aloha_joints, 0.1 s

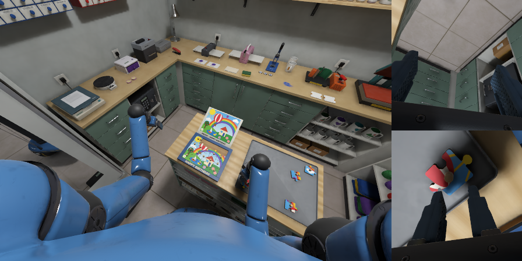R joints 8 -11 121 0 -110 -42, 357 -252 57, 0 1 -100, -56 83 1, 30. L joints 14 20 102 5 -102 -14, 590 324 169, 35 -1 -94, 3 100 0, 94. Torso joints 765. Base. Camera 103 7 822, 59 6 -80, 9 -100 0
[0.250, 0.347, 1.784, 0.096, -1.789, -0.242, 1.00, 0.134, -0.189, 2.111, 0.008, -1.921, -0.726, 0.32, 0.765, 0.000, 0.000, 0.000]

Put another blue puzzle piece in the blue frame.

[0.249, 0.348, 1.781, 0.095, -1.788, -0.242, 1.00, 0.193, -0.221, 2.119, -0.001, -1.896, -0.884, 0.32, 0.765, 0.000, 0.000, 0.000]
